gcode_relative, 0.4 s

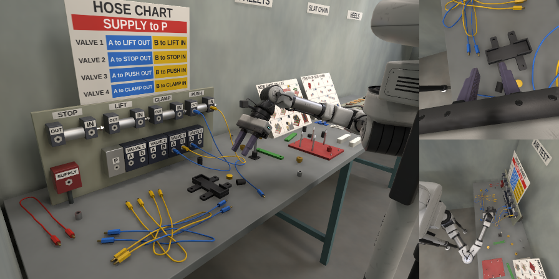R 592 179 147, -9 64 -76, 99 14 0, 36. Base. Camera -50 710 504, 79 -50 -36, -53 -85 2

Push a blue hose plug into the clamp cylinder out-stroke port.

G91 G1 X-29.8 Y-37.2 Z-52.6 A-0.9 B-0.5 C27.1 S35.8
